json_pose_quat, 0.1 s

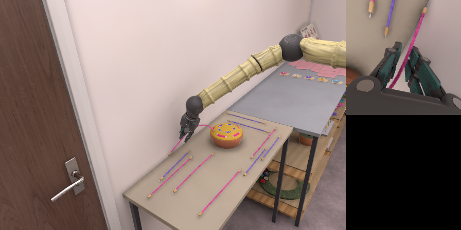R 980 -61 90, 37 -12 -92, 93 10 36, 19. Base. Camera 282 865 847, 56 -68 -48, -79 -61 -8
{"arm": {"position": [0.980, -0.061, 0.090], "rotation": [0.180, 0.664, 0.721, 0.085], "gripper": 0.019}, "base": [0.000, 0.000, 0.000]}

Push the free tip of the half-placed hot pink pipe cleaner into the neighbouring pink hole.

{"arm": {"position": [0.977, -0.039, 0.075], "rotation": [0.164, 0.642, 0.748, 0.033]}}
